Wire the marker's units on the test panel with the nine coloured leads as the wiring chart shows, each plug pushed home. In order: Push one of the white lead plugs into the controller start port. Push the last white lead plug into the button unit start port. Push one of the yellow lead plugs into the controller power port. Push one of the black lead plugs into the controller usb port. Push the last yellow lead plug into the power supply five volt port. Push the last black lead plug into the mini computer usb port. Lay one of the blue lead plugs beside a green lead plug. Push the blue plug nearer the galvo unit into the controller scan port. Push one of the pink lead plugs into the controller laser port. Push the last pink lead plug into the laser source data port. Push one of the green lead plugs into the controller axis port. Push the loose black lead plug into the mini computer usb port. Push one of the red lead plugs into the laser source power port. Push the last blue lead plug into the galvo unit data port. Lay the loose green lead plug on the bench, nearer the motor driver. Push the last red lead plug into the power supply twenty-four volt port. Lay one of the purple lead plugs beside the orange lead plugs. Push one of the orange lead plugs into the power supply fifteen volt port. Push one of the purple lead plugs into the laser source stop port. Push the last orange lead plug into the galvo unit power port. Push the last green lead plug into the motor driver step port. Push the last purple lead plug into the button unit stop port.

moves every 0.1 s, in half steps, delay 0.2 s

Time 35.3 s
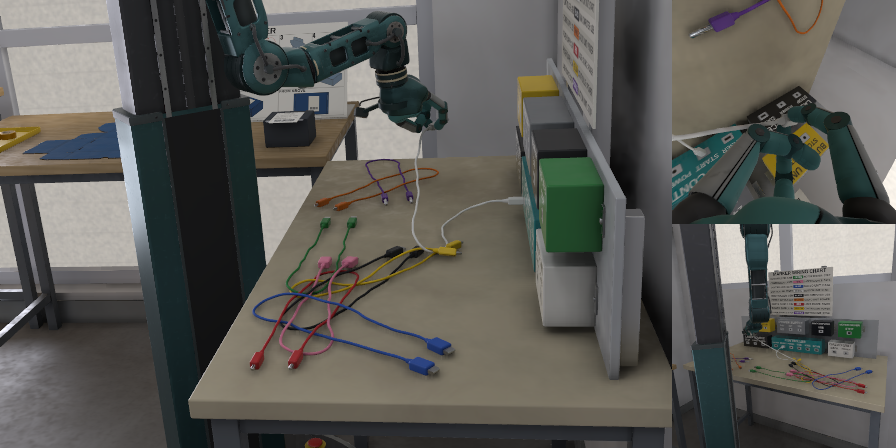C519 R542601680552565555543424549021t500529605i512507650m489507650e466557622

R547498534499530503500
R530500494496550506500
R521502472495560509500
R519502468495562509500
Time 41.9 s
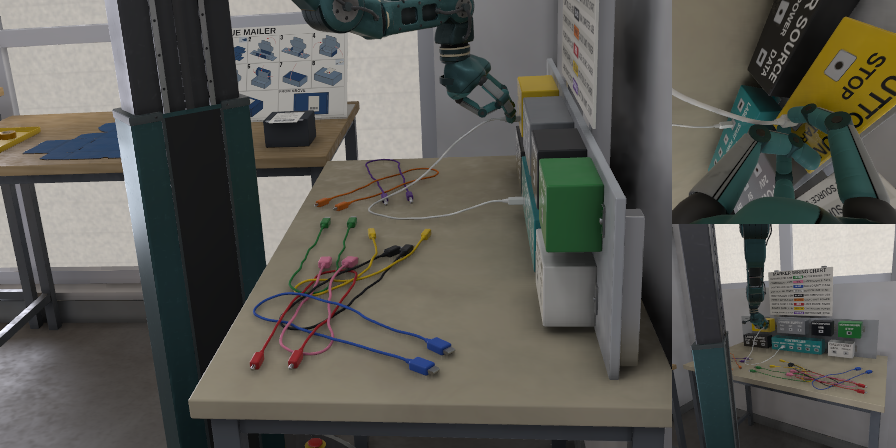C519 R577600669565575491574434490022t500529605i513507649m488507649e496537639

Ri509505498m491505498
Rt500500502i507504502m492505502
Ri503501505m496502505
R497500499i498499504m500500504
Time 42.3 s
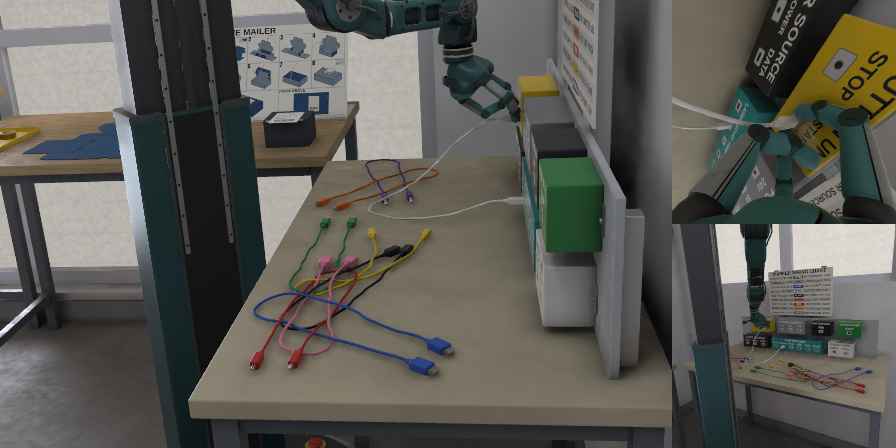C519 R578600669566575491574434489037t500529606i523513647m478513647e497537639

Ri496498503m502499503
Ri498499503m502499503
Ri500500502m501499502
Ri501500500
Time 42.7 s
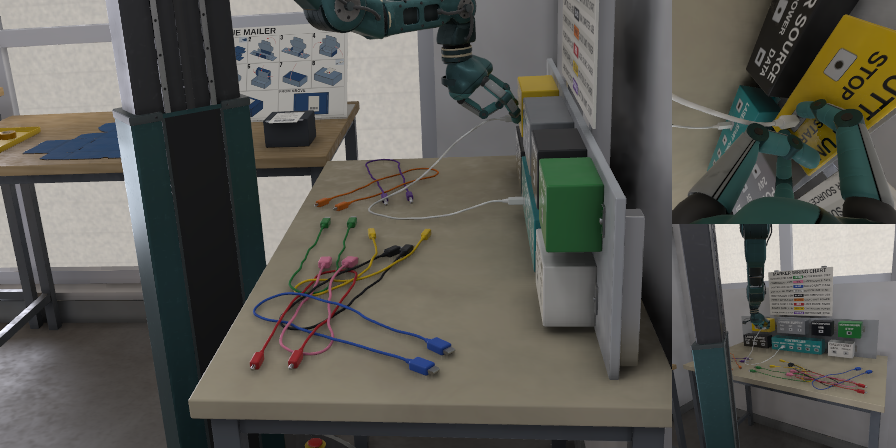C519 R578600669566575491574434489037t500529607i522513652m478513651e497537639

hold
Ri502501499m498501500
Ri501500500
Rm497502499
R492492501m496502499
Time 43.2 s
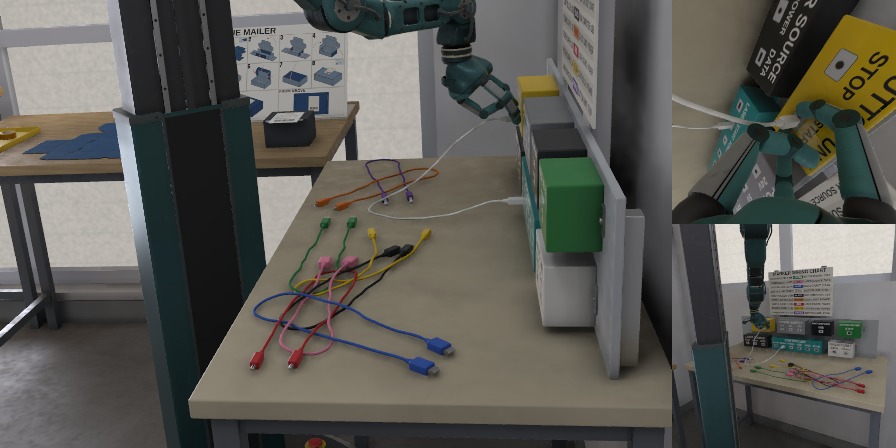C519 R578601669565575490574434489037t500529607i522513652m479512652e497537639

R479480502
R453474503500498500500m499500500
R426472499500494500500m502499501
R409480480499480503500
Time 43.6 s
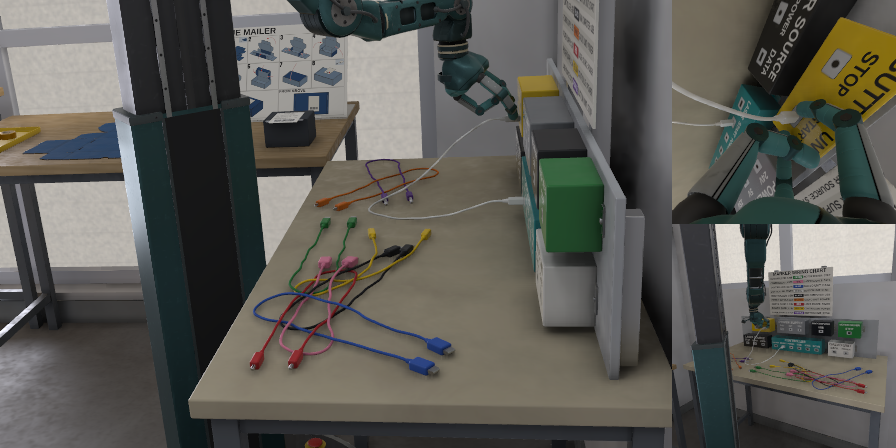C519 R573597669566575491574434490039t500529607i522513652m475514652e492541638

R410488451500466504500
R422506429500456504500
R435526419501452502500
R444538420500452500500
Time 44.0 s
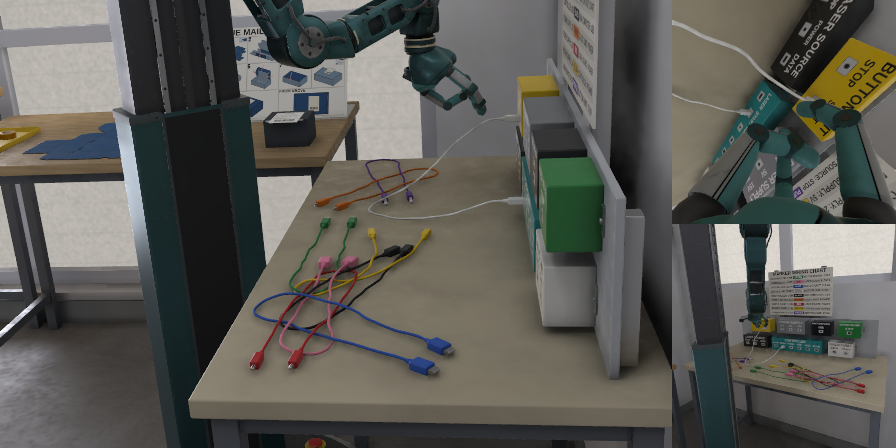C519 R557594663565576502576435503038t500529607i522513652m477513652e480550630

R450540423498454501500
R455540426498456501500
R459540428500456500500
R460540432500458500500
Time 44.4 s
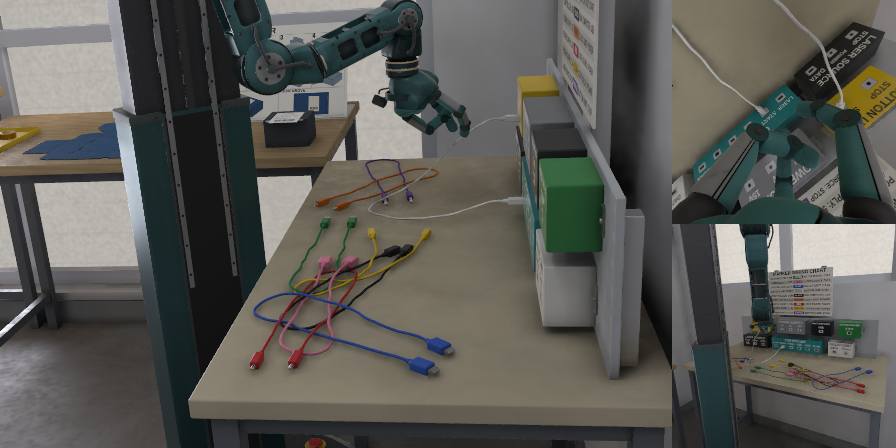C519 R546601647559577524571436528038t500529607i522513652m477513652e465558617

R461540434497460499500
R461540434497460499500
R462538436498460501500
R464538437500460500500
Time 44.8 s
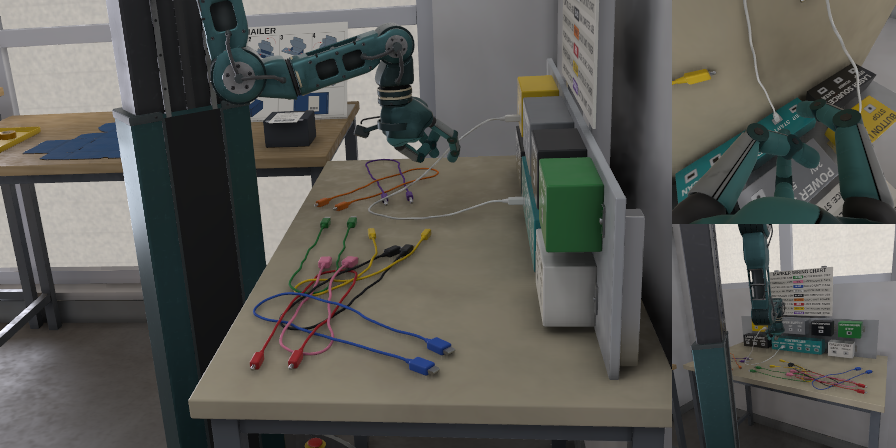C519 R537611631548576543557436551038t500529607i522513652m477513652e453559610

R464538437500460500500
R469534443497464499500
R477526456497472499500
R484516472498482501500
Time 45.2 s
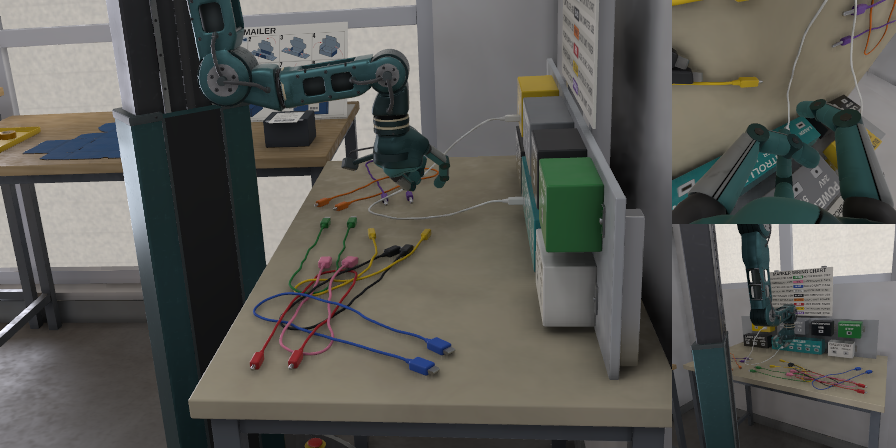C519 R529619618534576555541435564038t500529607i522513652m477513652e451560609

R491508484498490501500
R497504493
R499502498500498500500
hold
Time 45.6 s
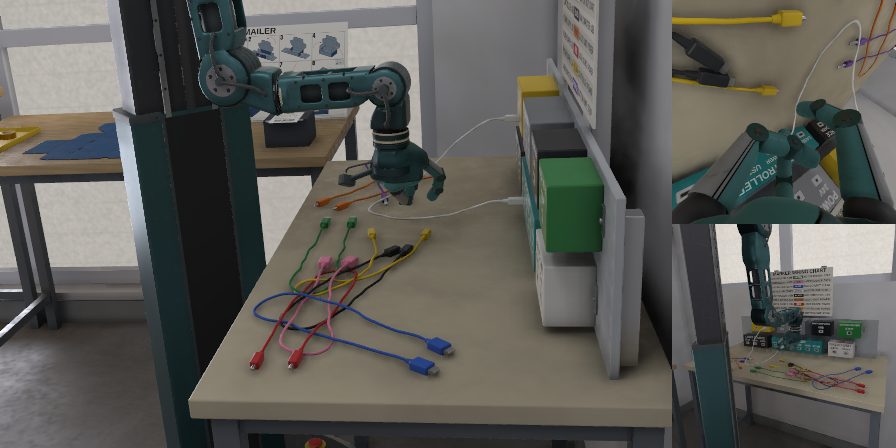C519 R527621614529576558534436568038t500529607i522513652m477513652e452560608

hold
hold
R503516503498496501500
R509536505498490501500
R515556509500484500500
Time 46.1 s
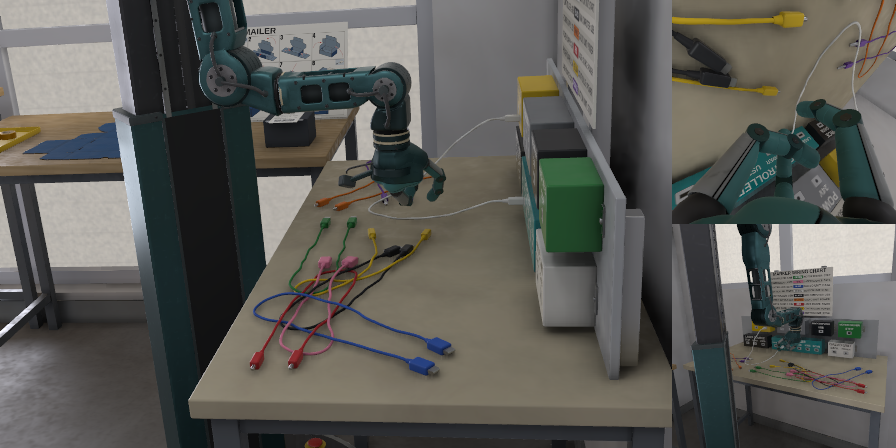C519 R527621614529576558534435568038t500529607i522513652m477513652e453559608

R517568508500482500500
R511562506500488500500
R505546502497494499500
R501528502
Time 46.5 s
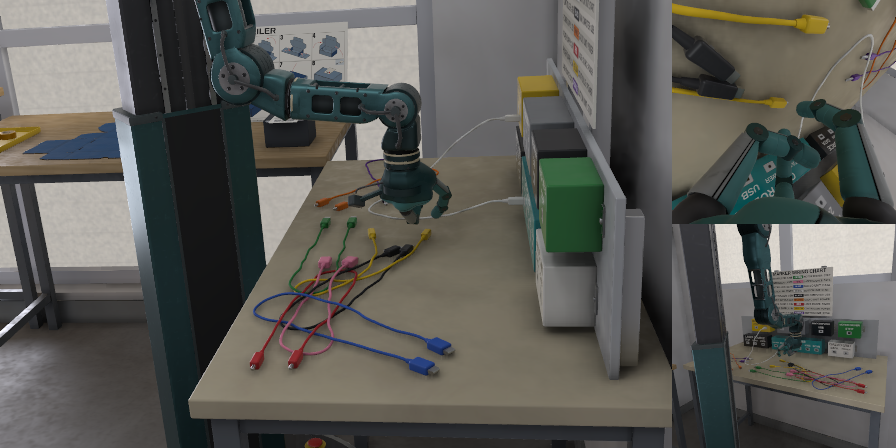C519 R529634616521577561526436572038t500529607i522513652m477513652e461559607

R498516501
hold
hold
hold
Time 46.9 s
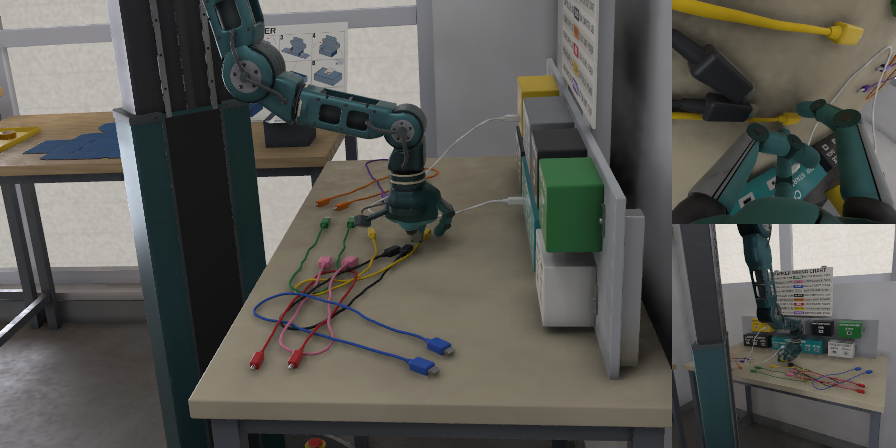C519 R529639616521577560525436573038t500529607i522513652m477513652e462558606

hold
R500500500
hold
hold
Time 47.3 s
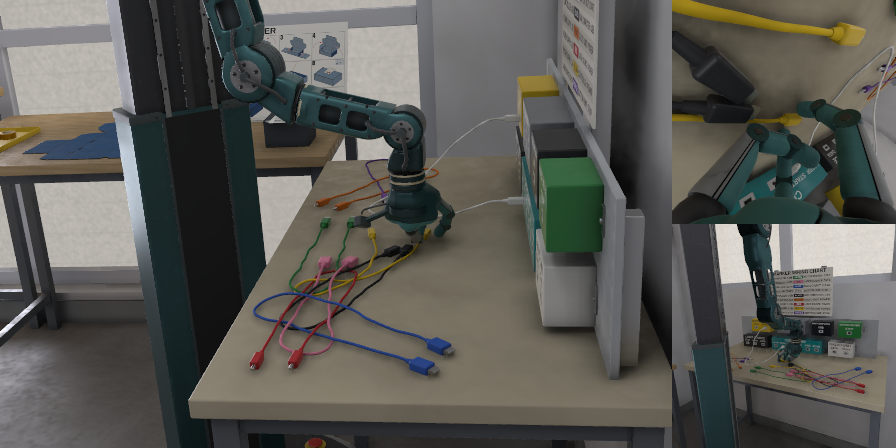C519 R530639616521577560525436573038t500529607i522513652m477513652e462558606

Ri491495500m509495500
Ri483490494m517490494
Ri483490493m517490493
Ri481489489m518489489
Ri482490488m518490488
hold
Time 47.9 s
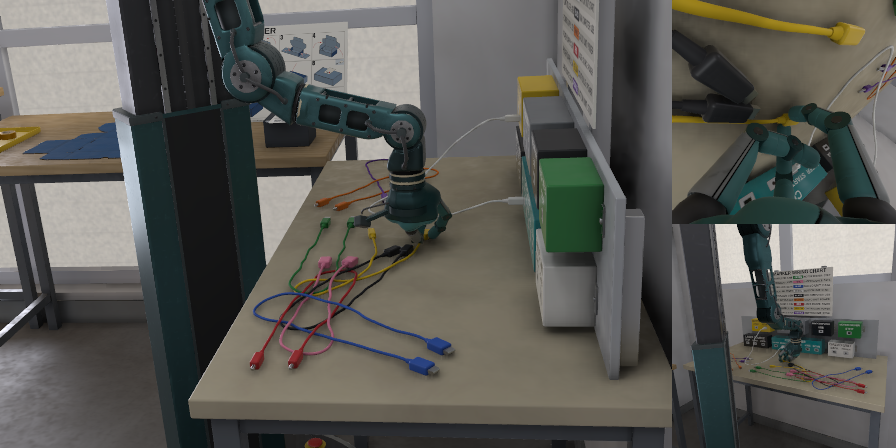C519 R530639616521577560525436573022t500529607i513507650m488507650e462558606

hold
hold
Rt500500498
hold
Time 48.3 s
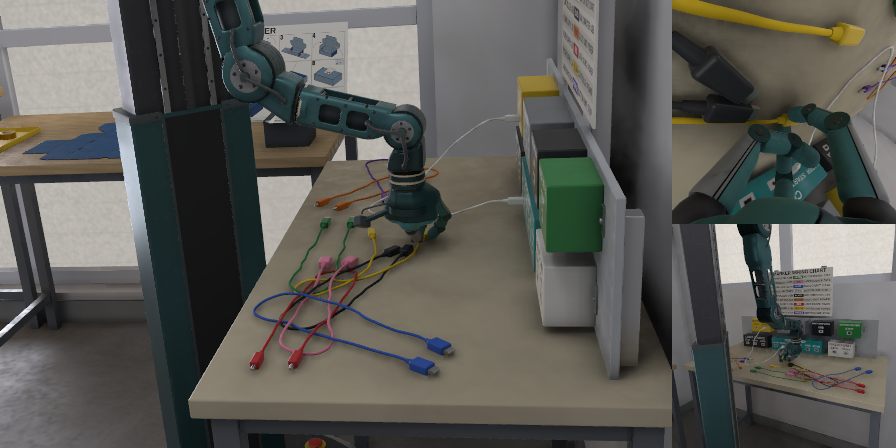C519 R530639616521577560525436573021t500529606i512507650m489507650e462558606

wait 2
R503476501500506500500
R508452503500516500500
R519444509502536499500
R526454515503554501500
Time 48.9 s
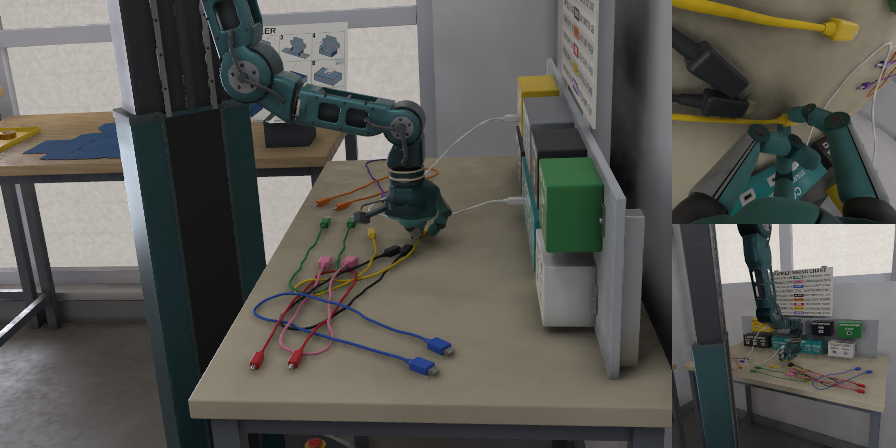C519 R531634616524577559529436572021t500529605i512507650m489507650e460559607

R531470517503562501500
R534482518502562499500
R536490517502562499500
R536494517502560499500
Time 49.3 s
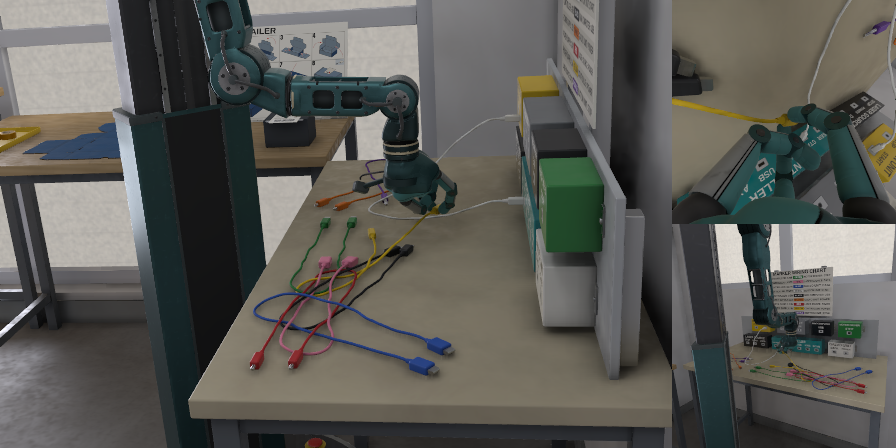C519 R537627619546577545555436553021t500529605i512507650m489507650e456559609

R536496517502558499500
R536496519502558499500
R539496520502560499500
R543502519501560497500
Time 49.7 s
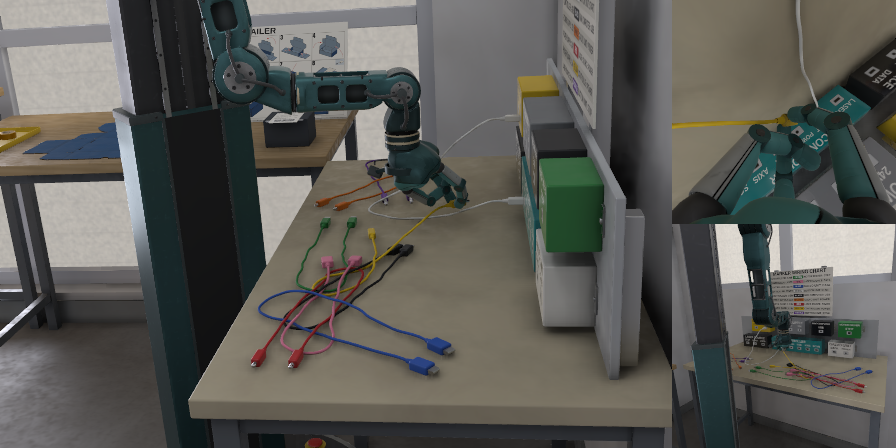C519 R545626623561576521572435525021t500529605i512507650m489507650e458559610

R556514513501556497500
R567526509502548499500
R562528502502528499500
R549524497502510499500
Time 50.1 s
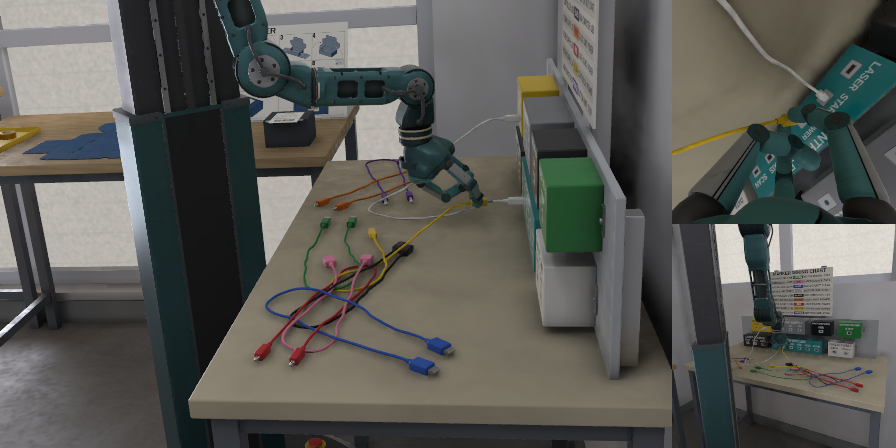C519 R556629625566575496575434495021t500529605i512507650m488507650e469557614

R530516494
R516508496500500500500
hold
hold
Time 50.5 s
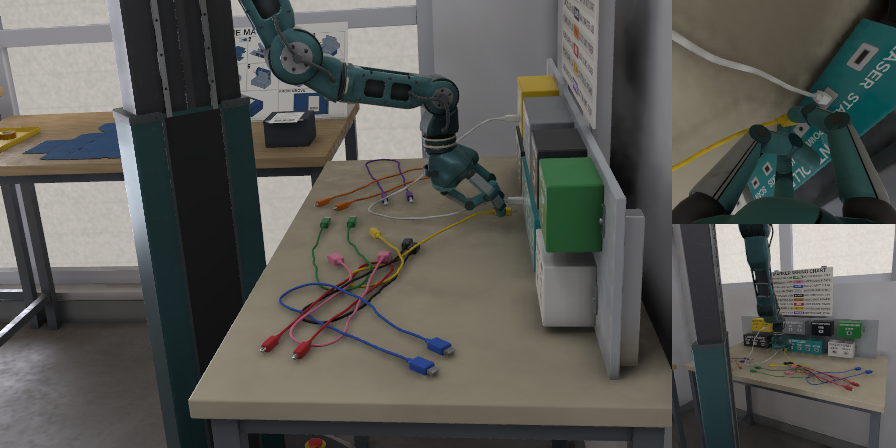C519 R564633625566575493574434491021t500529605i512507650m488507650e479553615

hold
hold
hold
hold
R500500500
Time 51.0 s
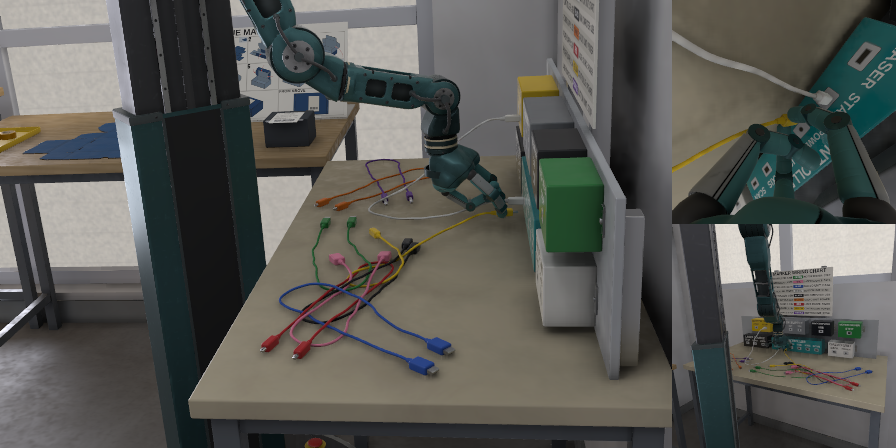C519 R564633625566575493575434491021t500529605i512507650m488507650e479553616

hold
hold
R501498497500502500500
R503496492
R502496490498502501500
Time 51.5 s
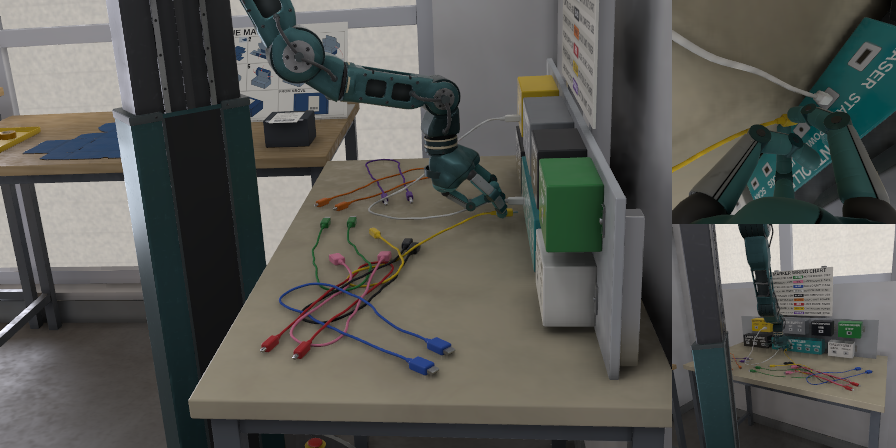C519 R564633625566575493575434491021t500529605i512507650m488507650e479553616

R503496492498502501500
R503496492
R502494490500502500500
R502494490
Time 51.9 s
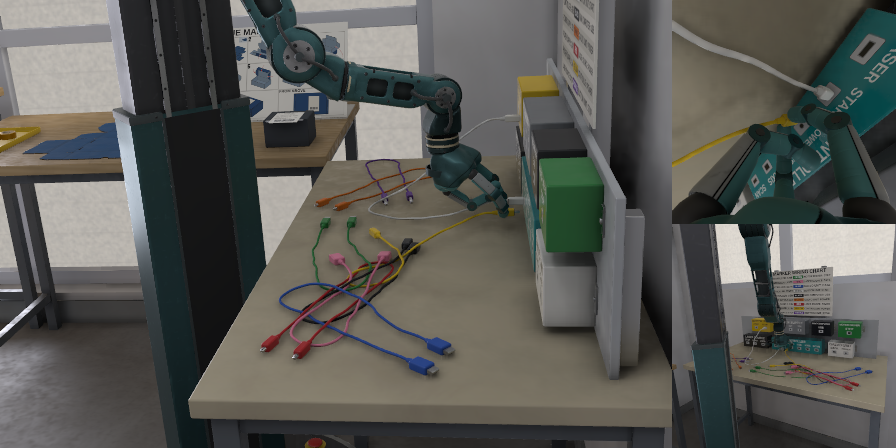C519 R565632623565575492575434490021t500529605i512507650m489507650e479553615

R503496492500502500500
R506498493
R508500494
R509500496
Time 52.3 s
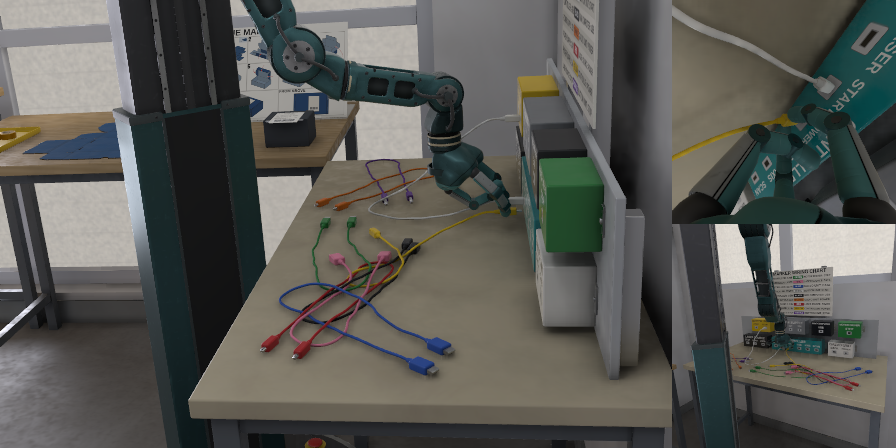C519 R565631621565575491575434489021t500529605i512507650m488507650e480553615

R509500496
R510500498
R513500499
R514498498
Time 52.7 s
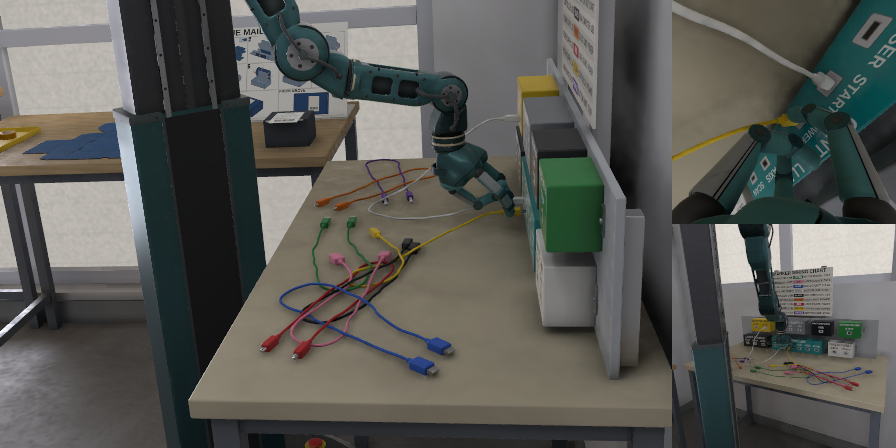C519 R567631620565575491575434489021t500529605i512507650m489507650e482552615

R516498497
R519498498
R521498498
R523498497
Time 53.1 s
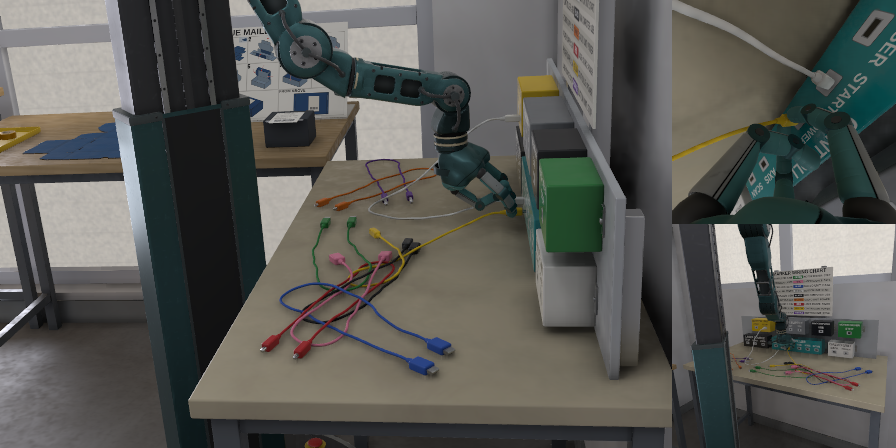C519 R568631620565576491575435489021t500529605i512507649m489507649e484551615

R527498497
R529498496t500500499
R533496497
R498506501501500502500t500500501
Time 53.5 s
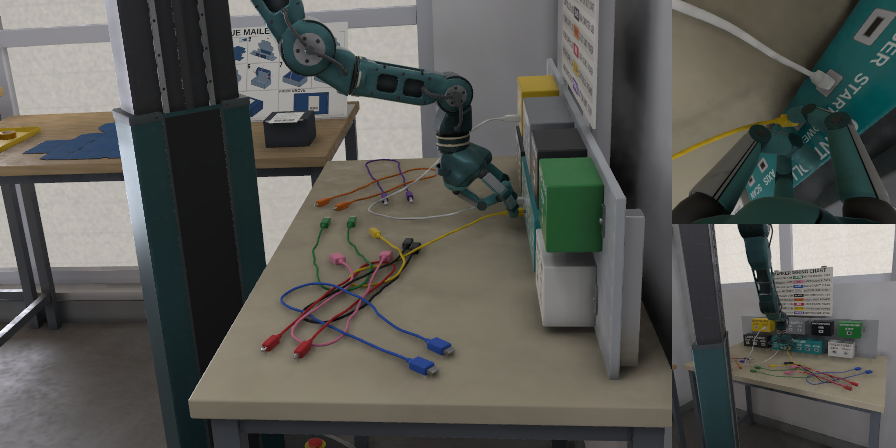C519 R568631620564576491575435490021t500529605i512507649m489507649e486550615

hold
hold
hold
hold
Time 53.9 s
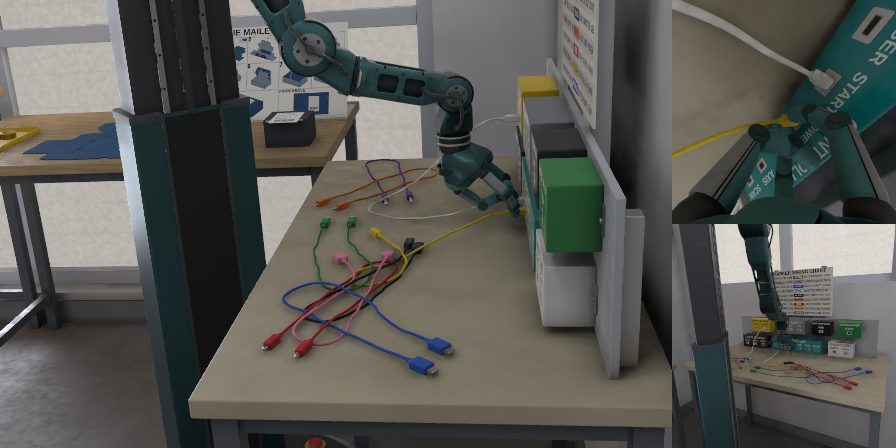C519 R569632620564576491575435489021t500529605i512507649m488507649e485551615

hold
hold
R496502500
hold
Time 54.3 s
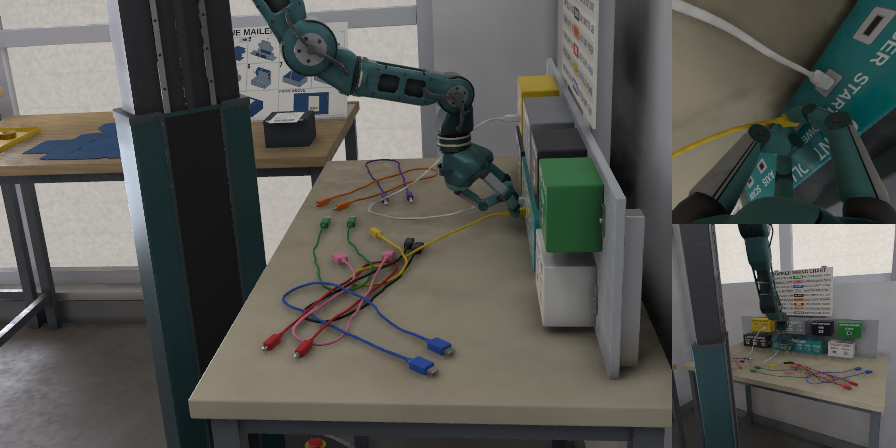C519 R569632620564576491575435489021t500529606i512507649m488507649e485551615

hold
hold
R497504499
R498504496
R501504493
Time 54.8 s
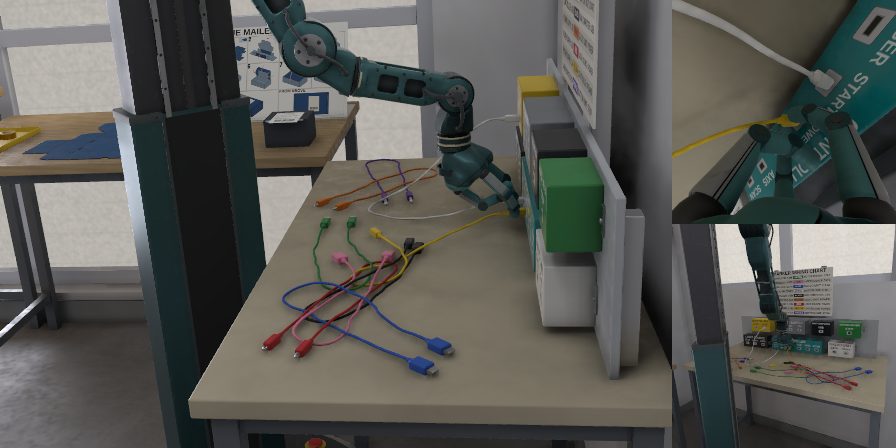C519 R569632620564576491575435489021t500529605i512507649m488507649e484551615

R503504492
R508502494
R511502495
R515502494
